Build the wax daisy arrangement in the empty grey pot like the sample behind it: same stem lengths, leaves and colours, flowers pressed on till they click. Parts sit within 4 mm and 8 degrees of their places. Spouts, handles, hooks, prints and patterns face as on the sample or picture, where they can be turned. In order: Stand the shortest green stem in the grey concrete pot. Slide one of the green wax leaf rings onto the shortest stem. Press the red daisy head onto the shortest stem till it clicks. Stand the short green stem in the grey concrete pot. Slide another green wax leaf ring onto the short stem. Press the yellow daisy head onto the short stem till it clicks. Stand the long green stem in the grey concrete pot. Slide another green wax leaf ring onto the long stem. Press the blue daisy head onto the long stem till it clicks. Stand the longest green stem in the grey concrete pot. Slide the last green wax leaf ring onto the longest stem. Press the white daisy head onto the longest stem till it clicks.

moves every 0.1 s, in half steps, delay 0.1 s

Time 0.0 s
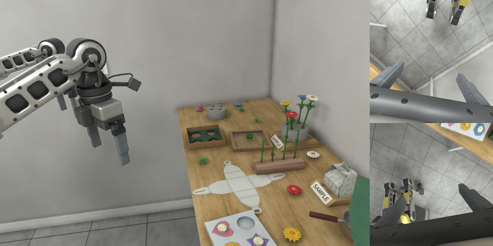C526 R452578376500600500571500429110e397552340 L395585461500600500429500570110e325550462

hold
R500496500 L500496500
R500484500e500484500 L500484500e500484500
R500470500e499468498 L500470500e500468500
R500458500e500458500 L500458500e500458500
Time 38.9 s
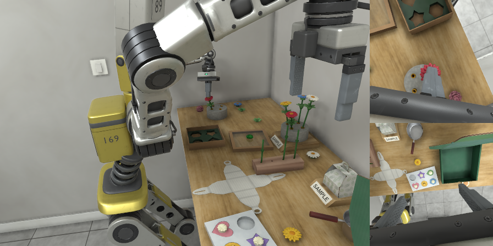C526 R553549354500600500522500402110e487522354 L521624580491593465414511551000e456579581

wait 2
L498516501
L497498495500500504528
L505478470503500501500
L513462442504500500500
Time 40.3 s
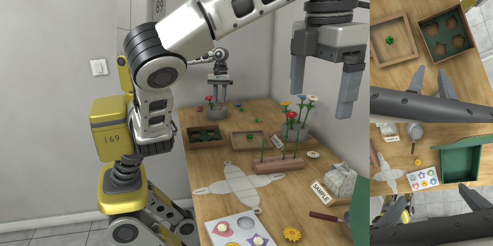C526 R553548355500600500522500402110e487522354 L534618538492597477414505551028e474574577

L535500399508500498500
L533500398510500497500
L533500398508498498500
L535500399507498496500
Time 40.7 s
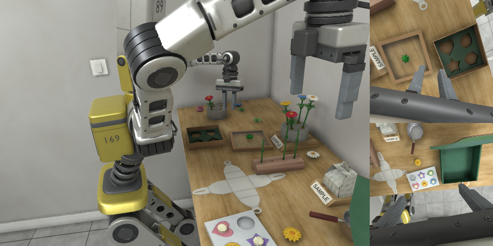C526 R553548355500600500522500402110e487522355 L541619516493599484414502551028e491570568

L535500399507500496500
L534500399508500498500e575480423
L534500399510500497500e568478418
L534500399510500497500e562484412
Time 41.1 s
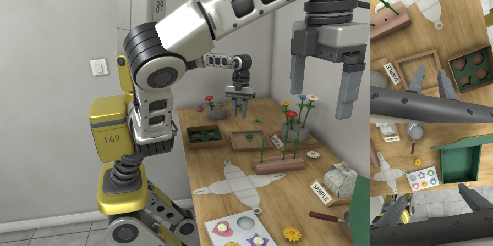C526 R553548355500600500522500402110e487522354 L549618493494599491414500551028e508566552

L534502399508500498500e557490405
L535502399507500496500e551492397
L534500399507500496500e541494396
L530500406507500496500e532496396
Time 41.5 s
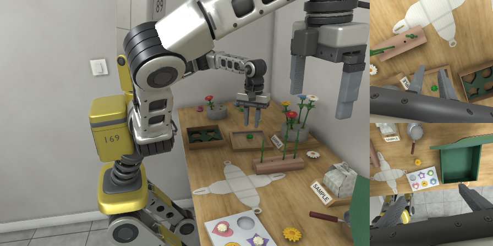C526 R553548355500600500522500402110e487522354 L556619471496600497414498551028e519564529

L523500427505500497500
L516500452504500498500
L509500478
L504500494
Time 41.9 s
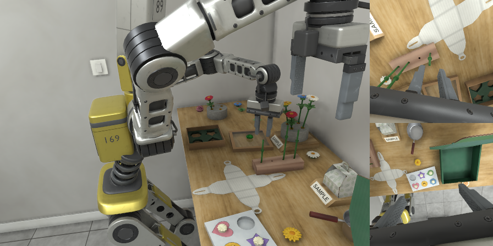C526 R553548355500600500522500402110e487522354 L561619457497600501414497550028e522564516

hold
hold
L500510500
L498524501
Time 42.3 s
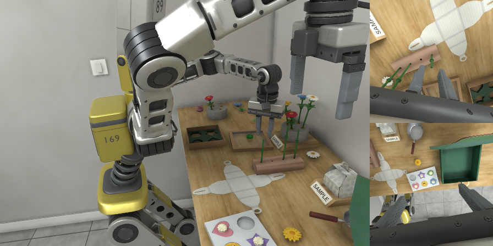C526 R553548355500600500522500402110e487522354 L561619457497600501414497550028e522564516

L498540501
L498546501
L498540501
L498530501
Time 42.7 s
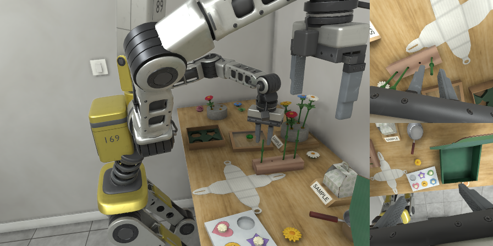C526 R553548355500600500522500402110e487522354 L560628457497600501414497550028e523569517

L500516500
hold
hold
L498500501498500501472
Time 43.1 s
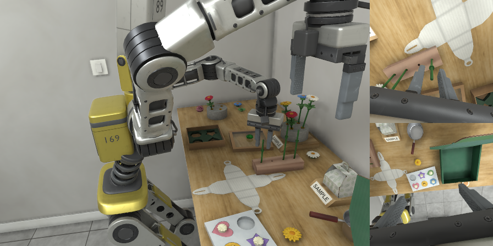C526 R553548355500600500522500402110e487522354 L560630457497600501414497550028e523570517

hold
L500500500
hold
L500496500
L500482500
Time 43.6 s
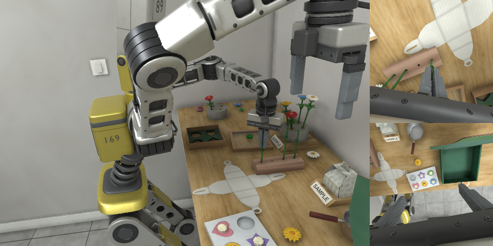C526 R553548355500600500522500402110e487522354 L560630457497600500414497550004e523570517

L503464501
L504446503
L505436511
L513442543499496498500
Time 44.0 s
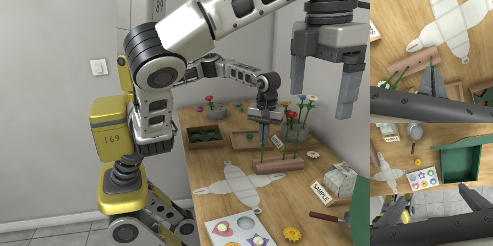C526 R553548355500600500522500402110e487522354 L561621457497600500414497550004e522565517

L519456576499496498500
L520466595497496499500
L520470600496494497500
L514474601496494497500
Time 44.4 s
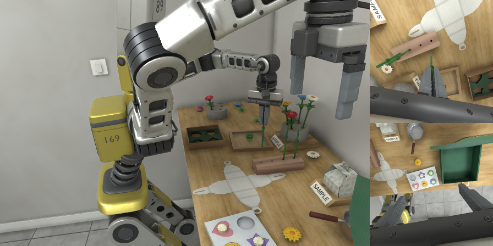C526 R553548355500600500522500402110e487522354 L565612474498600498412499548004e518562531

L508478604499496498500
L500484606499496498500e461494572
L491490606496494497500e458494571
L483494603497494499500
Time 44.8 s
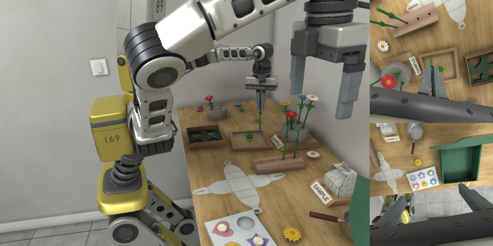C526 R553548355500600500522500402110e487522354 L566607497500600496410502544004e509561547

L479498603497494499500
L476500602497494499500
L474500603497496499500
L474500603497496499500
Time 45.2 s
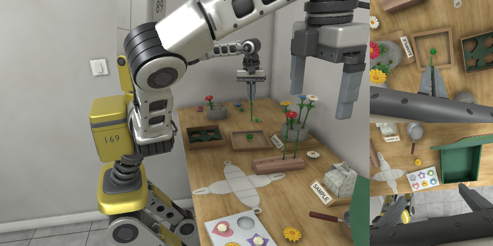C526 R553548355500600500522500402110e487522354 L561607519502600494408504540004e498563562

L474500603497494499500
L474500603497494499500
L474500603496494497500
L474500603e448510531
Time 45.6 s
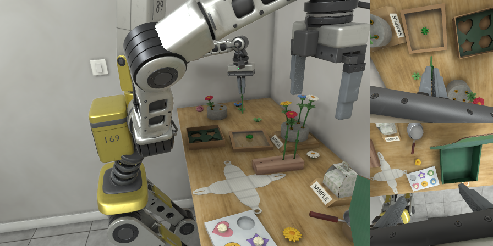C526 R553548355500600500522500402110e487522354 L555607542503600491407506536004e485567571

L474500603499496498500e452506525
L472502602497494499500e455506521
L469504601496494497500
L463506598496494497500
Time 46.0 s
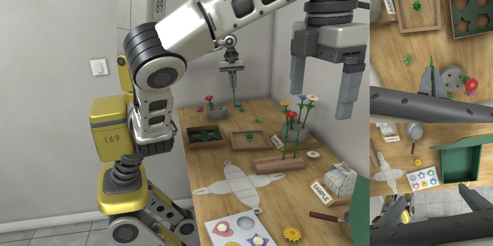C526 R553548355500600500522500402110e487522354 L549607565505599489406508533004e475569576

L454512594497494499500
L445516589497496499500
L440518585497496499500
L437520579497494499500
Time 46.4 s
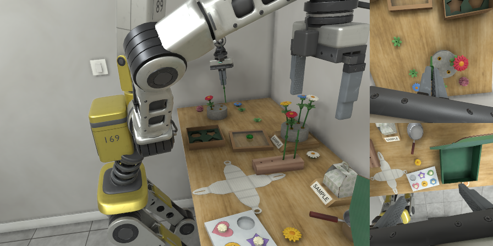C526 R553548355500600500522500402110e487522354 L538610585507599487405511529004e464572580

L438522572497494499500
L452518556499496498500
L469510536
L484504517500498500500
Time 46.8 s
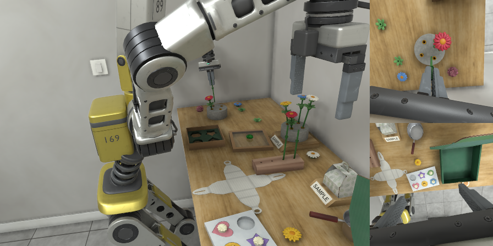C526 R553548355500600500522500402110e487522354 L526614599509599485404512526004e456575581

hold
hold
hold
L503512496
